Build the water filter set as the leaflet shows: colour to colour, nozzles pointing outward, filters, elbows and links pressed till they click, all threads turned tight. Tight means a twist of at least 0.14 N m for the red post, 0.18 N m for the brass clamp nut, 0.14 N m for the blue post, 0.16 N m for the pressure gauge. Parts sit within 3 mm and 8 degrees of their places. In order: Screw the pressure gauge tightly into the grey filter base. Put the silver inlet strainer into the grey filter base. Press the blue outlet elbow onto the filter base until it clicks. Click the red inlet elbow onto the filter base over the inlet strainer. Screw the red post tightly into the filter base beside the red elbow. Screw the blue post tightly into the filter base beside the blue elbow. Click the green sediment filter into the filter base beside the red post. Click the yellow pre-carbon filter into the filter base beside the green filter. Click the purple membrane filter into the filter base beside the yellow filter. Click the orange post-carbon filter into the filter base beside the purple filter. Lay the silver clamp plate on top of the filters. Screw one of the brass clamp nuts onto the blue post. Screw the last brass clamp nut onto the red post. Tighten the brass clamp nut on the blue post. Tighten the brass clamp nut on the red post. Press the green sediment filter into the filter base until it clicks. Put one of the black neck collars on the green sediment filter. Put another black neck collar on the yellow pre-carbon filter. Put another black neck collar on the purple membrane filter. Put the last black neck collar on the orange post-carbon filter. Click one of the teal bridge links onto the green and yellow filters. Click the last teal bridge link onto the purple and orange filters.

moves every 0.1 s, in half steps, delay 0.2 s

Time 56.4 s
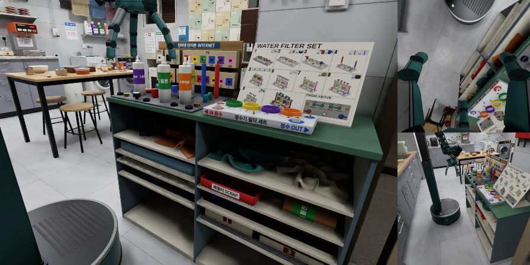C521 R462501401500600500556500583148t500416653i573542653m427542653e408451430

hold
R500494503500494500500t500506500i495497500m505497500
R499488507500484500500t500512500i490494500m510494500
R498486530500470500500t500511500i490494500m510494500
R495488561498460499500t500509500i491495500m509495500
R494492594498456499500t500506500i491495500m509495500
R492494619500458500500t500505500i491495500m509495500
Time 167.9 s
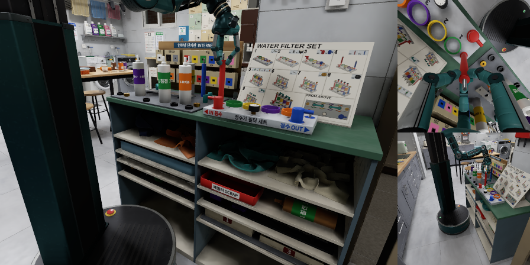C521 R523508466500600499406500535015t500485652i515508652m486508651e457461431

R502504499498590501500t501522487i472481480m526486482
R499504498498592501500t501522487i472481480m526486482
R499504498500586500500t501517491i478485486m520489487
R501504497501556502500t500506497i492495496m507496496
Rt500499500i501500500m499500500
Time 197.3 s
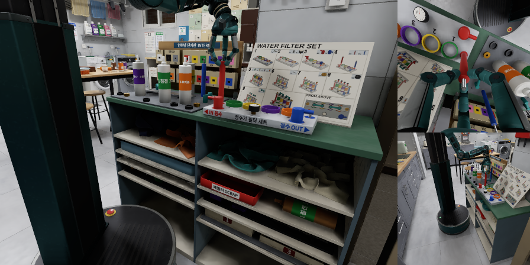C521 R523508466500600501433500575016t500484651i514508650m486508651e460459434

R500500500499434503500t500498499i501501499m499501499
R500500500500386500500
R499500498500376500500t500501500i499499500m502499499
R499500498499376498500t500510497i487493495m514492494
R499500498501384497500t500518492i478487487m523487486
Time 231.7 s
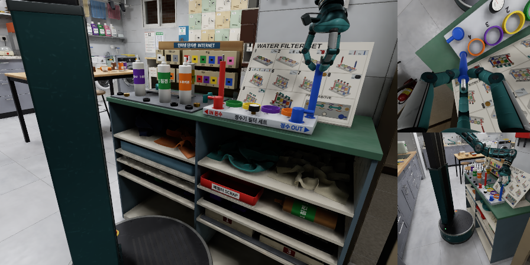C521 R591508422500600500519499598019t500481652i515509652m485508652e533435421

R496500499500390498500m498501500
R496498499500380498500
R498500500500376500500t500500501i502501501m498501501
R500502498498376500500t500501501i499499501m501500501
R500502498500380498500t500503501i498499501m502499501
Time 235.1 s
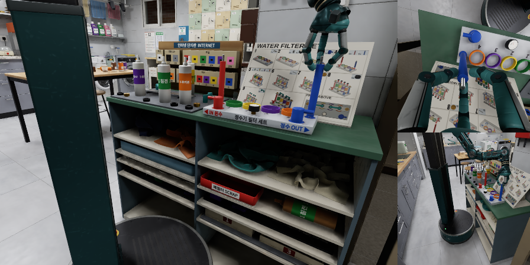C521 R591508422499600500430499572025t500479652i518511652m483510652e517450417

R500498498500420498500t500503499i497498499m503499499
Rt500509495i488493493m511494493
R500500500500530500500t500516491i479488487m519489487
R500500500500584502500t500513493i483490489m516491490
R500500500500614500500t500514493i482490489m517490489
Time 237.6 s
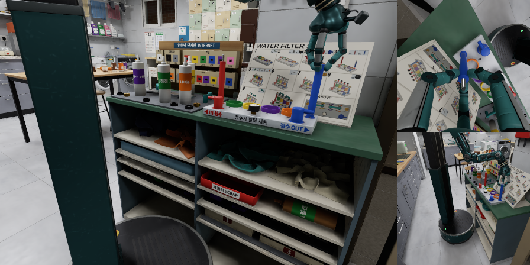C521 R591508422499600500403499524017t500482652i514508652m487508652e509456412

R500498500498624500500t500518490i478487485m522487485
R500498500500626500500t500520489i475486483m524486483
R500498500500620500500t500511495i486492492m514492492
R500498500500608502500t500501500i499499500m501499500
R500498500500594502500t500499500i501500500m499500500
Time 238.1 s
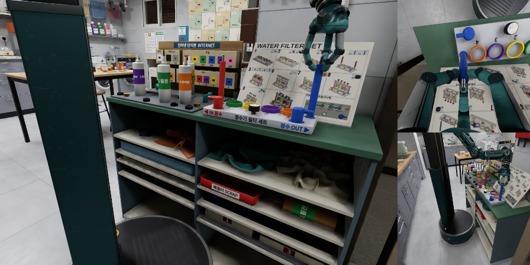C521 R591508422500600501476499597016t500483651i514508651m487508651e522447419

R498498500500534502500t500498500i501501500m499501500
R498500500500460500500t500498499i502501499m499501499
R498502500500412500500t500498499m498501499
R496500499500392500500t500498500i502501500
R498498500500382498500t500499500i502501500m498501500
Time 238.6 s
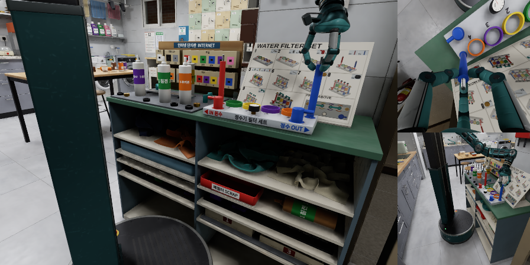C521 R591508422500600501502499600022t500479652i516509652m485509651e531437421

R498500500500376498500t500499501i502501501m497502501
R500500498500376500500t500502501i498499501m501499501
R500500498500378500500t500503501m502499501
R500500498500392498500t500504500i496498500
R500500498499434496500t500501500i499499500m501500500
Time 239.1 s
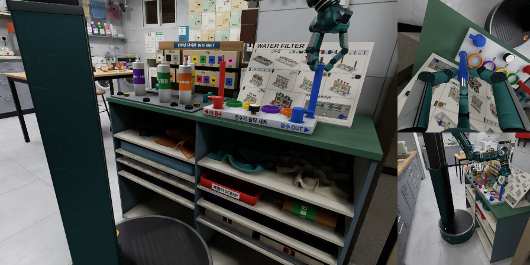C521 R591508422499600501413499549024t500479652i517510652m483510652e514453415

Rt500509496i488493494m511494494
Rt500517491i479488486m520488487
Rt500515492i480488487m518489489
Ri481489488
Rt500514493
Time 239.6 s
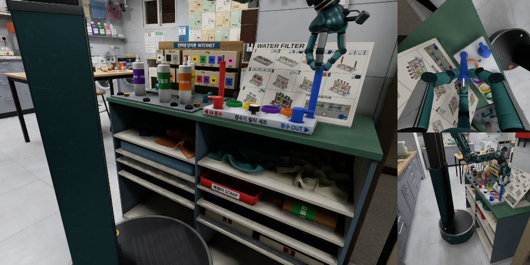C521 R591508422500600500401500511016t500483651i514508652m486508651e509456411

R500498500502530502500t500515492i480488487m518489488
R500500500502574502500t500516492i479488486m519489488
R500500500500608500500i478487486
R500498502498620500500t500517491i477487485m521488486
R500498502498624500500t500520489i475485482m524486484
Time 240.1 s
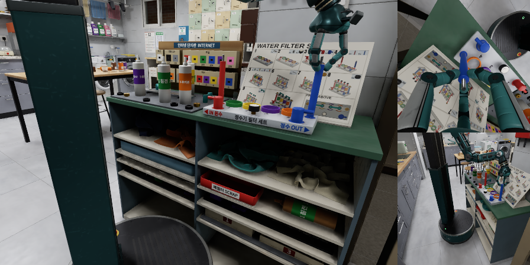C521 R591508422499600501410499544016t500483651i514508651m486508651e511455413

R500500500500624500500m524486483
R500498500500618500500t500511495i486492492m513493493
R500498500500608502500t500499500i500500501m500500501
R500498500500590502500i501500500m499501500
R498500500500526500500t500499500i501501500m499501500
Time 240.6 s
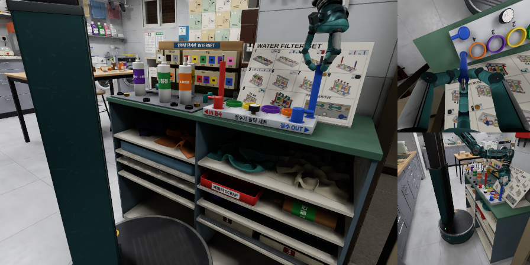C521 R591508422500600500497500600017t500483651i514508652m486508651e526443420

R498500500500454500500t500499499i501501499m499501499
R498500500500410500500t500498499i501501499m498501499
R498500500500390500500t500498500
R498500500500380500500t500499500
R498500500500376500500t500499501i502501501m498501501
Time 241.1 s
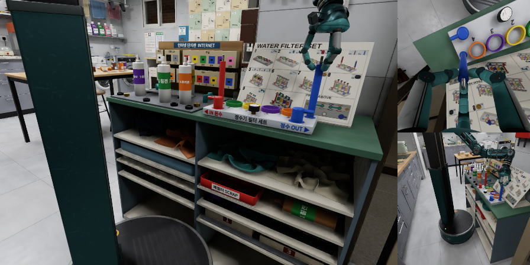C521 R591508422500600500481500598022t500479651i517510651m484509651e527441421

R500500498500378498500t500502501i498499501m500500502
R498502498500380498500
R500500498500396498500t500504500i497498500m502499501
R500500498500438498500t500501500i499499500m502499500
R500500498500492500500t500509496i488493494m511493494
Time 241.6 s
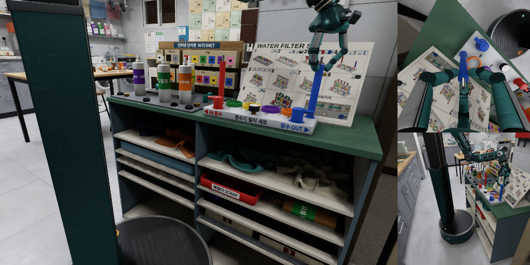C521 R591508422499600500404499529022t500480652i516509652m483510652e511455413

R500502500500554502500t500516492i479488487m520489488
R500500502500598502500
R500500502500618500500t500515492i480489487m518489488
R500500502498624500500t500517491i478487485m520488486
R500498502498624500500t500519489i476486483m523487484
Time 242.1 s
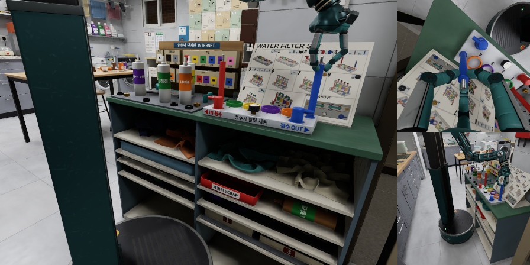C521 R591508422499600501417499555016t500482651i514508651m486508651e512454414

R500498500498622502500t500515492i481489488m517490489
R500498500498612502500t500504498i494497497m505497497
R500498500500602502500t500499500i501500500m499500500
R500498500500556500500t500499500i501501500m499501500
R500498498500482500500t500498500i502501500m499501500
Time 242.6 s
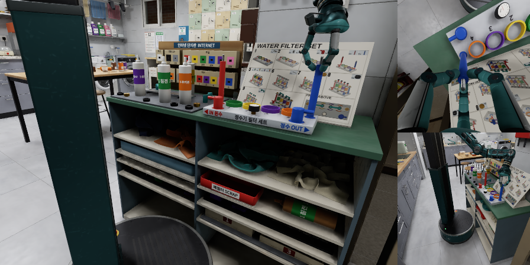C521 R591508422500600500507500600017t500482651i514508651m486508651e528440421

R498500500500426500500t500498500i502501500m498501500
R496500499500396500500
R498500500500382500500t500500499
R500500500500378500500t500499500i502501500m498501500
R500500498500378498500t500500501i499500501m499500501
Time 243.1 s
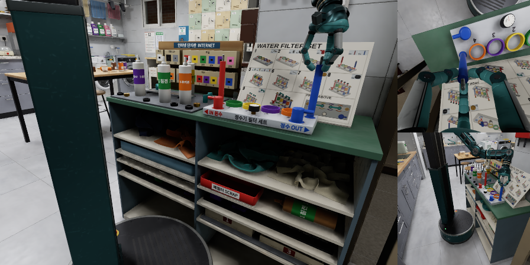C521 R591508422499600501468499595023t500479652i517510652m483510651e525444420

R498500498500378498500t500502501i497498500m502499501
R498500498500384498500t500503501i497498501m502499501
R500498498498420498500t500504500i497498500m503498500
R502500498498468498500t500502499i497498499m502499499
R500502500500530500500t500510495i486492492m513493493
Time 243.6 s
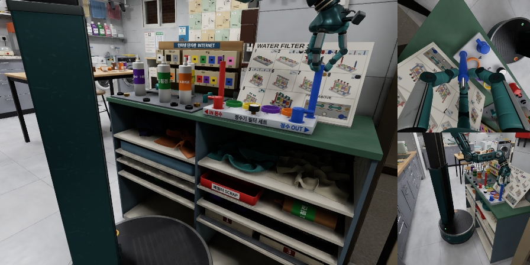C521 R591508422499600500402499519022t500480653i516509653m484509652e510455412

R500502502502584502500t500516492i479488486m519489488
R500500502500614500500
R500498502498622500500t500516492i479488486m519489488
R500498500498624500500t500518490i477487484m522488486
R502498500500624500500m521488486
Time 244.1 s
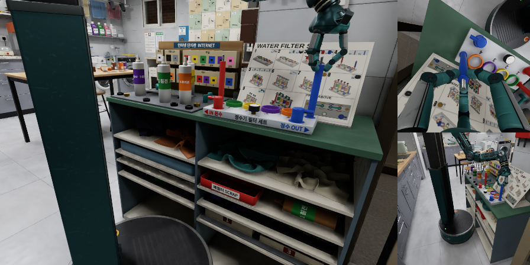C521 R591508422500600501425499566016t500482652i513508651m486508651e513453415

R500498500500618502500t500508496i489494494m510494494
R500498500500606502500t500499500i500500501m499500500
R500498500498580502500t500499500i501501500
R500498500498510502500t500498500i501501500m499501500
R500500500500442500500t500498500i502501499m498501500
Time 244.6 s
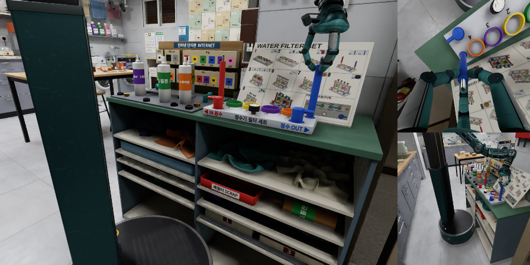C521 R591508422500600501517499599019t500481652i514508652m485509651e530438421

R498500500502400500500t500498500
R496498499500386500500
R498500498500378498500i501501500
R498502498500376498500t500499501i502501501m498501501
R498500498500378498500t500503501i498499501m502499501
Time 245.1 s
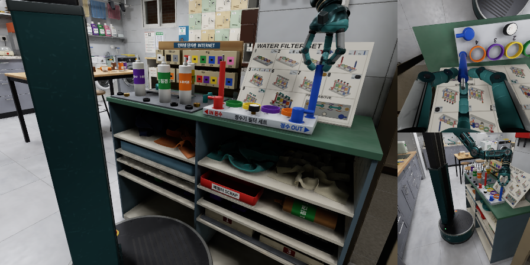C521 R591508422499600500454499589024t500478652i516510651m483510651e522446419

R500500498500380500500
R500500498498406498500t500505500i496498500m503498500
R502500498500452498500t500505498i495497498m505497498
R500500500t500513493i484491490m515491491
R500500500500500500500t500516491i480489487m519489488
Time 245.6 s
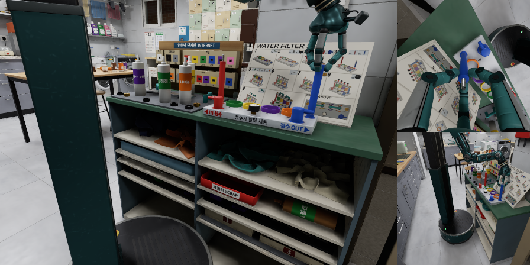C521 R591508422500600500401500513020t500481653i516509653m485509652e509456412

Rt500514492
hold
R500498500500526500500
R500498502500570500500i482490489
R500498502500606500500
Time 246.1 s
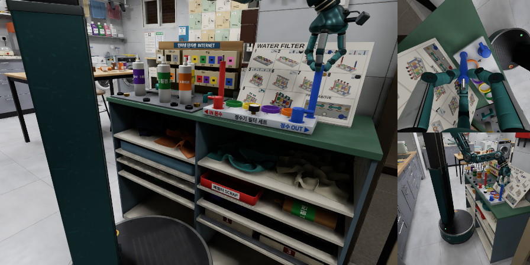C521 R591508422500600500401500513016t500483651i514508651m486508651e509456411

R500498502500620500500t500515492i481489488m518489488
R500498502500624502500t500517491i478487485m521488486
R500498500500624502500t500519490i476486483m523487484
R500498500498620502500t500511495i486492492m514492492
R500496500498608502500t500501500i499499500m501499500
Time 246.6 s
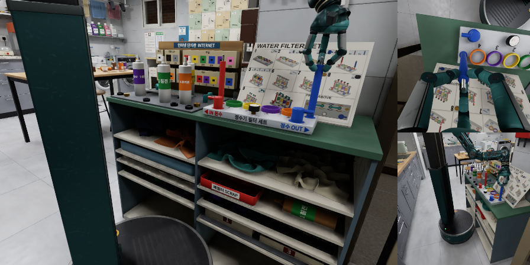C521 R591508422500600501454499589016t500483651i514508651m487508651e518450418

R498498500498594502500t500499500i501500500m499500500
R498498500500534500500t500498500i501501500m499501500
R498498500500458500500t500498499i502501499m499501499
R498500500500408500500m498501499
R498500500500388500500
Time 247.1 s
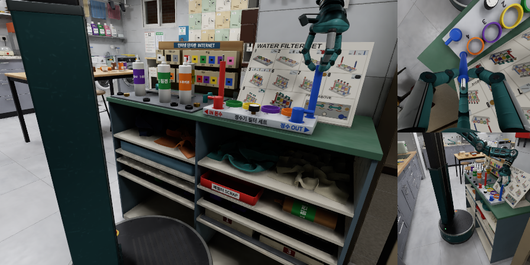C521 R591508422500600500517500599021t500480652i516509652m485509651e533434422

R498500500500380500500i501501500m498501500
R498500500500378500500t500499501i502501501m498501501
R498500498500378498500t500497502i499499502m501500502
R498502498500380498500t500498501i498499501
R500500498500396498500i497498501m503498501
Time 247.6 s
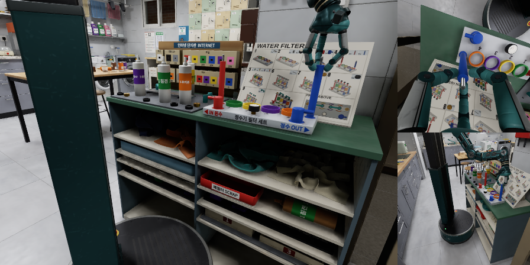C521 R591508422499600500424499565025t500479652i518510652m482510651e516451417

R502498498500438498500t500502499i498499499m501499499
R500500498500492500500t500509497i490494495m509495495
R500502500500554502500t500517493i481489488m518490489
R500502502500598502500t500522489i473484481m526485482
R500500502498618500500t500518491i477487484m523487485
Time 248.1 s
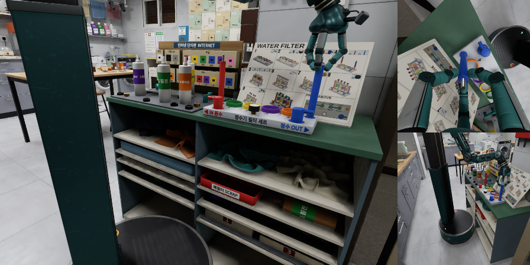C521 R591508422499600500402499519018t500481651i514508652m486508651e509456411

R500500500498624500500t500520490i475486482m524486483
R502500500498626500500t500520489
R500498500498622500500t500514493i482490489m518490489
R500498500498612502500t500504498i494497497m506497497
R500498500500602502500t500499500i501500500m499500500
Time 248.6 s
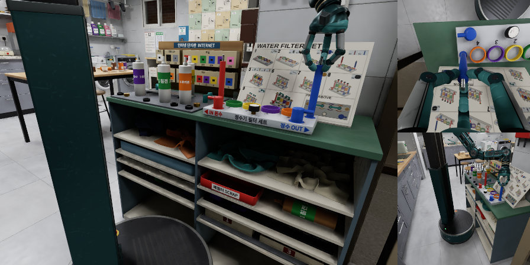C521 R591508422500600501469499595016t500482651i513508651m487508651e521447419

R500498498500554502500t500499500i501501500
R498500498500478500500t500498500i501501500m499501500
R498500500500420500500i501501500
R496500499500394500500m499501500
R498500500500382500500t500501500
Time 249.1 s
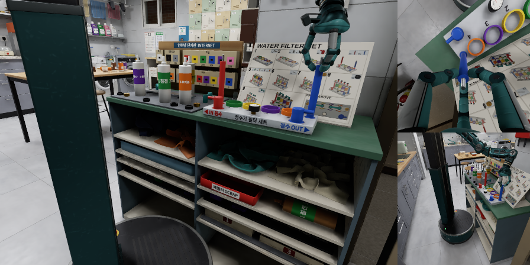C521 R591508422500600500506500600021t500479651i516509652m485509651e532436421

R498500500500376498500
R500500498500376498500t500498501i499500501m500500501
R500500498500378498500i498499501m502499501
R500500498500386500500
R500500498498426498500t500507497i491495495m507496496
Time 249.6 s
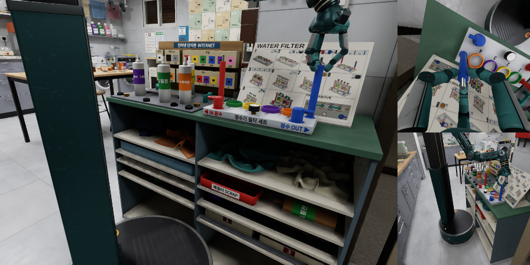C521 R591508422499600500415499553023t500478652i516509652m484509652e514453415

R502500498500474498500t500516493i481489488m517490489
R500500500500536500500t500523488i473484479m525485481
R500500500500588502500t500515493i479488486m518489488
R502498500500614500500i481489487m517490489
R500498500500622500500t500516492i478488485m519489487
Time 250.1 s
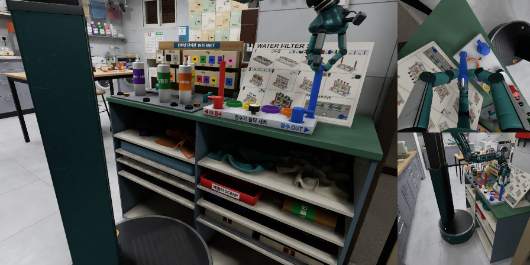C521 R591508422499600500405499531016t500482651i514508651m487507650e510456412

R500498500498624500500t500518491i476486483m522487485
R500498498498624500500t500517491i478487485m520489486
R500498498500614500500t500507497i490494495m509495495
R498498498500602500500t500499500i501500500m499500500
R498498498500576502500t500499500
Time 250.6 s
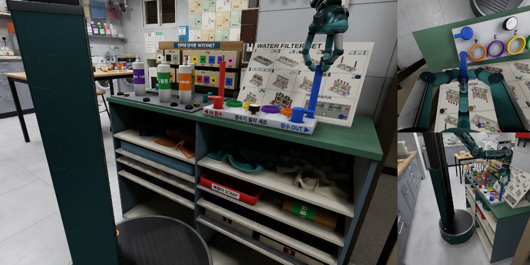C521 R591508422500600500483500599016t500482651i514508651m487507650e523445420

R498498500500508502500t500498500i501501500m499501500
R498500500500440500500
R496502499500400500500
R498500500500384500500i500500499
R498500500500378500500t500501500
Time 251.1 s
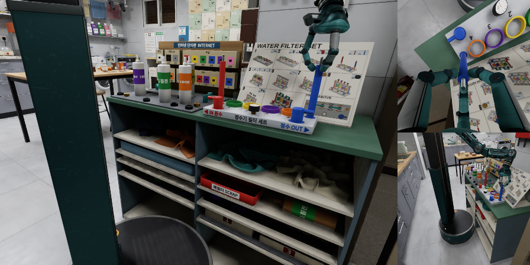C521 R591508422500600500495500600021t500479651i516509652m485509651e530439421

R498500500500376498500t500497502i501501501m498501501
R500500498500378498500t500502501i498499501m502499501
R500500498500380498500t500503501m498501501
R502500498500406498500t500505500m498501501
R502500498500452498500t500501500i499500500m500500501
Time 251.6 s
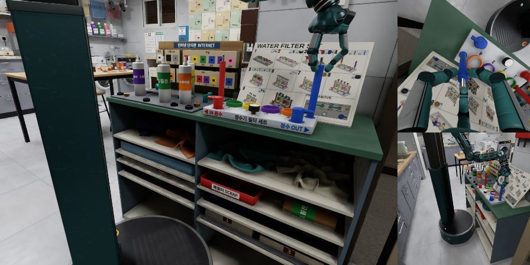C521 R591508422499600500409500542022t500479652i516509652m484509652e512454414

Rt500508496i488493494m512493495
R500500502t500514492i480488487m521488488
Rt500512494i483490490m517490490
R500498502500526500500t500514493i481489488m519489488
R500498502500570502500t500514493i479488487m520488488
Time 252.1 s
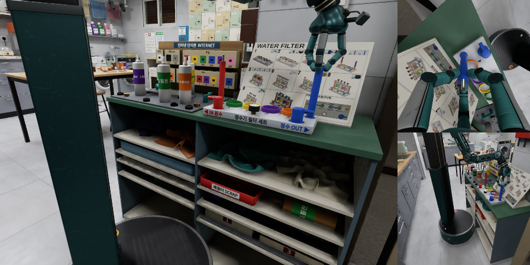C521 R591508422500600500401500511016t500483651i514508652m486508652e509456411

R500498502500606502500
R500498502500622500500t500517491i477487484m522487485
R500498502498624500500t500519490i475485482m525486483
R500498502498626500500t500520489i474484481m526485481
R500498502498620500500t500511495i485491491m515491491
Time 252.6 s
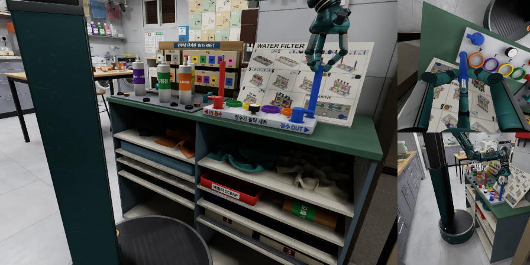C521 R591509422500600501436499576016t500483651i513508652m486508652e515452416

R500498500498608500500t500501500i499499500m501499500
R500498500500594502500t500499500i501500500m499500500
R500498500500538502500t500498500i501501500m499501500
R500500500500464502500t500498499i501501499m498501499
R498500500500414500500t500498499i502501499
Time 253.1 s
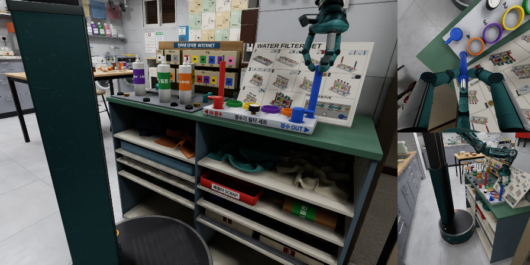C521 R591508422501600501523499597020t500481652i515509652m485509652e532436421

R496500499500392500500m498501500
R496500499498380500500
R498500500498376500500t500500501i503502501m498501501
R500500498500378498500t500501501i499499501m502499501
R500500498500380498500t500502501i497499501m503498501
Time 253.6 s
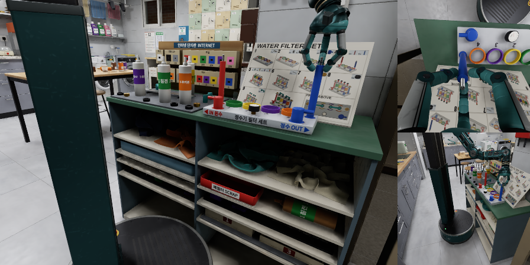C521 R591508422499600500442499582024t500478651i517510651m483510652e520448418

R501500496500392498500t500504500m504498500
R500500498500434498500t500504501i497498500
R500500498500486500500t500501500i498499499m502499499
R500500500500548502500t500508496i487493493m513493493
R500502502500594502500t500513492i481489488m519489488
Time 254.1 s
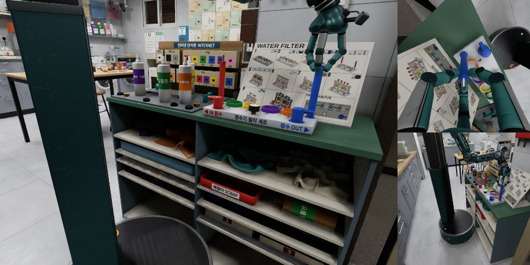C521 R591508422500600500401500512020t500481653i516509653m485509653e509456411

R500500502500618500500t500515492i481489488m520488487
R500498500498622500500t500518490i478487485m523487484
R500498500498624500500t500520489i475486483m525485482
R500498500498622500500t500516492i480488488m520488487
R500498500500612500500t500505498i493496497m507496497
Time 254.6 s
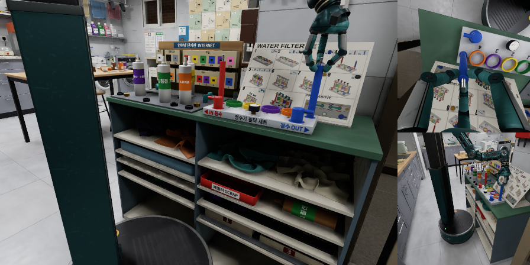C521 R591509422500600501447499584016t500482651i514508651m487508651e517451417

R500498500500600502500t500499500i501500500m499500500
R498498500500566502500t500499500i501501500m499501500
R498498500500494500500t500498500i502501500m499501500
R498500500500434500500t500498500i502501500m499501500
R498500500500400500500t500498500i502501500
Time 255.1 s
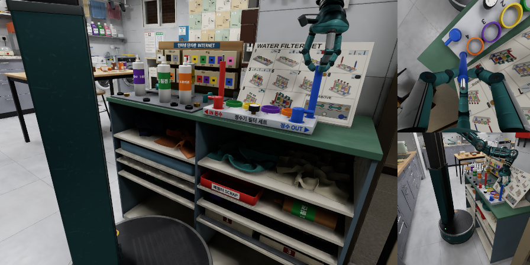C521 R591508422500600500523500597020t500480652i515509652m485509652e534433422

R498500500500384500500
R498500500500378498500i502501500m497502500
R498500498500376498500i500500501m501500500
R500500498500378500500t500504500i497498500m503498500
R500502498500382500500i496498500
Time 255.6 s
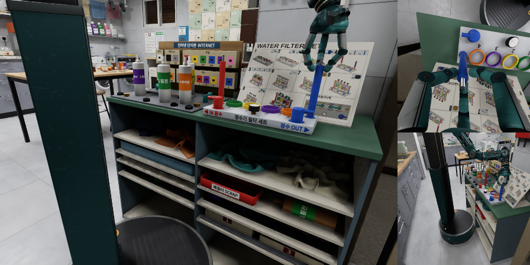C521 R591508423500600501434499575025t500478652i518510652m483510652e518450418

R500500498500412498500
R500500498501458496500t500503498i494497497m505497497
R500500500500518500500t500512494i483490490m516491490
R500500500500574502500t500515492i479488487m520488487
R500500500500608500500i481489488
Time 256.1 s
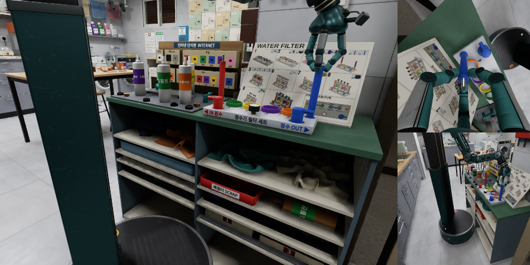C521 R591508422500600500401500513018t500481652i515509652m486508652e509456411

R500498500498620500500t500515493i480489488m520489488
R500498500498624500500t500517491i478487485m522487485
R500498500500624500500t500519490i476486483m525486483
R500498500500618500500t500510496i487493493m513492493
R500498500500606502500t500499500i500500501m500500501
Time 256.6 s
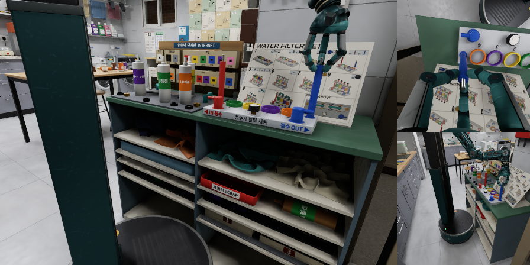C521 R591509422500600500457500590016t500482651i514508651m487507651e518449418

R498498500500590502500i501500500m499501500
R498498500500530500500t500498500i501501500m499501500
R498500500500460500500t500498500i502501499m499501499
R498502500500414500500
R498500500500392500500
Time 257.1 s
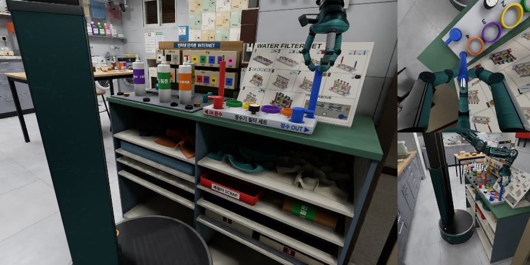C521 R591508422500600501517499598021t500480652i516509652m485509652e533434422

R498500500500380500500t500501500
R498500500500376498500i502501500m498501500
R500500498500376498500t500502501i499499501m501499501
R500500498500378498500t500498501i498499501m502499501
R500500498498392498500
